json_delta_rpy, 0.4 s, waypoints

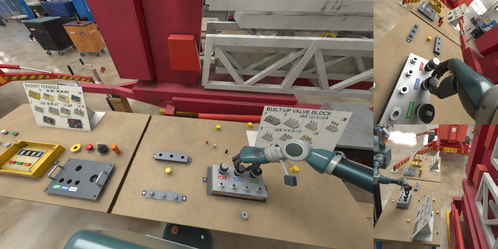R 395 -191 146, -2 2 -100, 17 99 2, 24, tips 16 27 125, 24 67 125, 6 65 125, -10 42 56, -22 42 51. Base. Camera 129 9 698, 64 13 -76, 19 -98 0

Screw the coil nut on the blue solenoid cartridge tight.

{"arm": {"position": {"x": 0.2, "y": 1.2, "z": 0.1}, "rotation": {"roll": -0.3, "pitch": -0.2, "yaw": 48.9}, "grip": 0.30, "thumb": {"thumb_x": -0.9, "thumb_y": -2.9, "thumb_z": 0.0}, "index": {"index_x": 0.0, "index_y": 2.7, "index_z": 0.0}, "middle": {"middle_x": 0.0, "middle_y": 3.0, "middle_z": 0.0}, "ring": {"ring_x": 0.0, "ring_y": -1.0, "ring_z": 2.0}, "little": {"little_x": 0.0, "little_y": -1.0, "little_z": 2.0}}, "base": {"forward": 0.0, "left": 0.1, "turn_left": 0.0}}
